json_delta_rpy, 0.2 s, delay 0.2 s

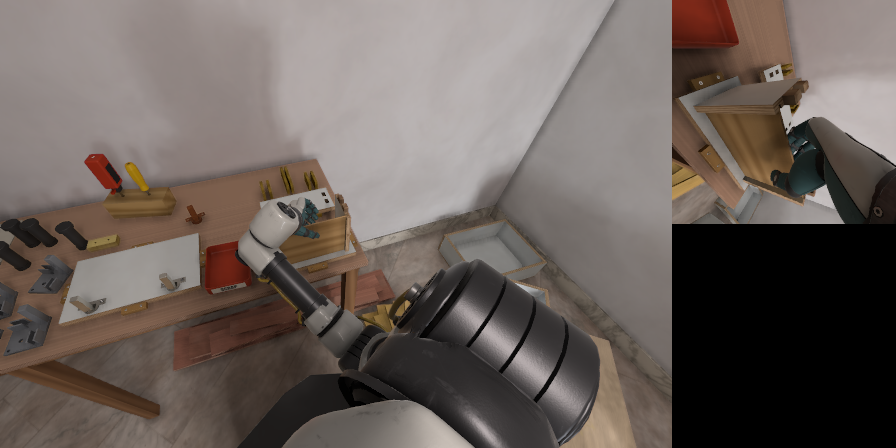R 418 -396 146, -28 -54 -79, 93 -36 -7, 28, tips 15 26 124, 21 68 126, 4 68 125, -12 69 122, -27 71 109. Base. Head -49 48. Camera 45 -63 723, 44 -50 -75, -75 -66 0

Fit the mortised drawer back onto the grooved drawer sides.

{"arm": {"position": {"x": 5.7, "y": -3.3, "z": 19.6}, "rotation": {"roll": 1.0, "pitch": -0.8, "yaw": -0.2}, "grip": 1.00, "thumb": {"thumb_x": -0.3, "thumb_y": -4.4, "thumb_z": -0.7}, "index": {"index_x": 0.0, "index_y": 4.1, "index_z": -0.4}, "middle": {"middle_x": 0.3, "middle_y": 8.5, "middle_z": -0.8}, "ring": {"ring_x": 0.0, "ring_y": 6.5, "ring_z": -0.9}, "little": {"little_x": 2.3, "little_y": 4.0, "little_z": -2.4}}}
